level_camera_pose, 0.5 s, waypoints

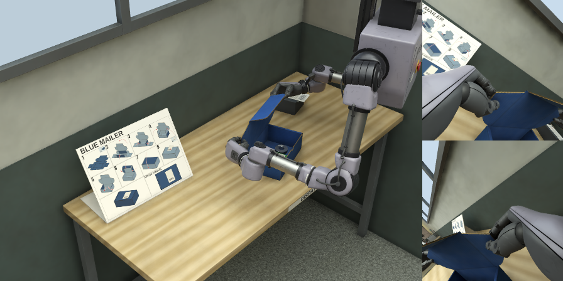R 271 1265 2094, -56 28 -78, -82 -11 56, 0, tips 15 38 124, 21 51 125, 5 51 125, -11 51 122, -28 49 110. L 109 1267 1784, 32 29 90, 93 12 -36, 0, tips 15 -39 124, 21 -52 124, 5 -52 126, -11 -52 122, -29 -50 110. Base. Camera 1451, -1 58 82, 100 1 0
R568816773444528422418489556000t500500500i500500500m500500500r500500500l500500500 L527817696532529590593512464000t500500500i500500500m500500500r500500500l500500500 B500500500

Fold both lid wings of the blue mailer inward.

R571817771427528437433491574000t503519493i499490496m500493497r500497499l500501500 L531817695510528595599509487000t502483494i499508497m500507496r500503499l500501500
